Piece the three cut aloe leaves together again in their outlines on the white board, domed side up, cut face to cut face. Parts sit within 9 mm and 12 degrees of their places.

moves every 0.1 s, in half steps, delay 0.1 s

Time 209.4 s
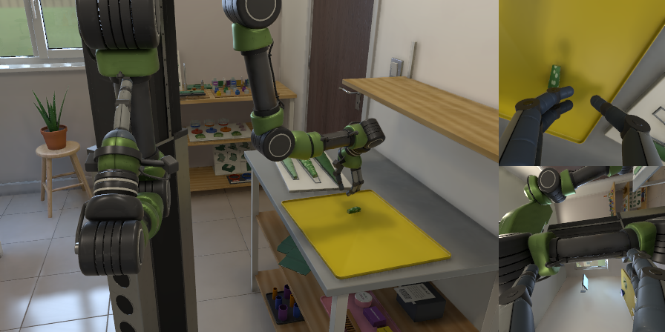C523 R449554427489486598494599514126t500425646i512574647m488574647e444601457 L585663589500600501443499582024t500521646i512480647m488480647e515601543

L515518451499524498500
L511512469499514498500
L505508484499508498500
hold
hold
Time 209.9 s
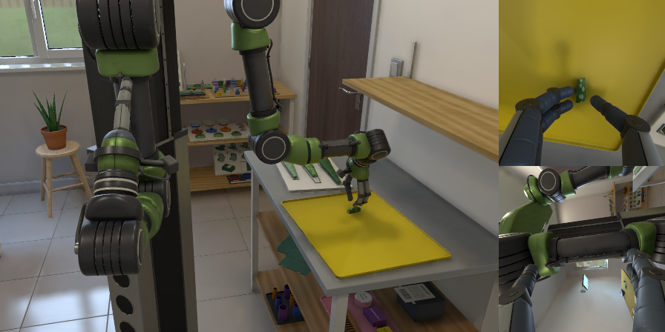C523 R449554427490486598494599514126t500425646i512574647m488574647e444601457 L589667578500600501459500591024t500521646i512480647m488480647e513602540

hold
L496516502498500501500
L494532501t500496500i500504500m500505500
L496538500t500495500i500505500m500506500
L498532501t500495500i500505500m500506500
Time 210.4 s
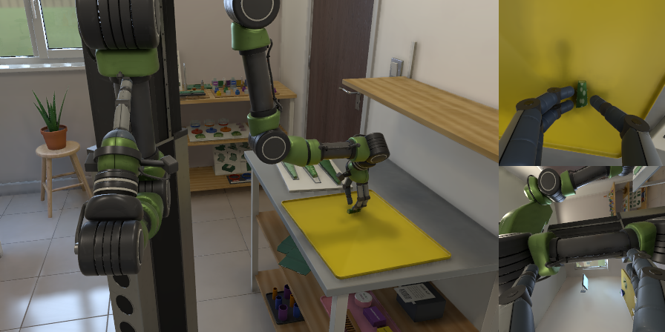C523 R449554427490486598494599514126t500425646i512574647m488574647e444601457 L588671578500600500459500591021t500519646i512481647m488482647e513602540

L498520501t500495500i500505500m500506500
L498512501t500495500i500505500m500506500
Lt500499499i500501499m500502499
Lt500496498i500503498m500504498
Lt500494497i500504498m500505497
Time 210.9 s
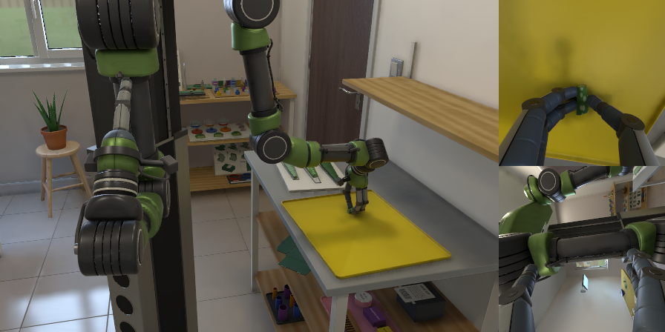C523 R449554427490485598494599514126t500425646i512574647m488574647e444601457 L588674578500600500459500591013t500516646i512485647m488487647e514602541

L498500501m500504498
L498484501
L497464504500498500500
L491442521500488500500
L480434544500476500500
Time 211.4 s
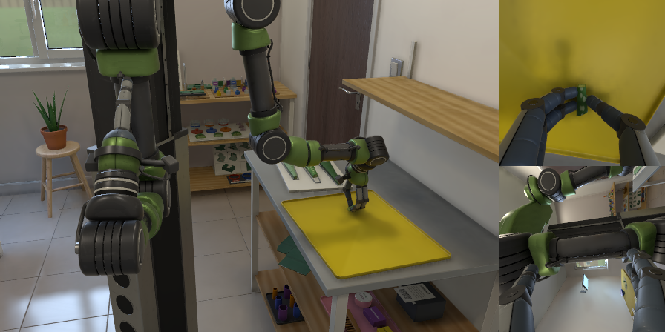C523 R449554427490486598494599514126t500425646i512574647m488574647e444601457 L588671579500600500459500591011t500515645i512486646m488487646e513602541

L466444581500454500500
L455464612500436500500
L448482632501424502500
L445492640501418502500
L443498641501418502500
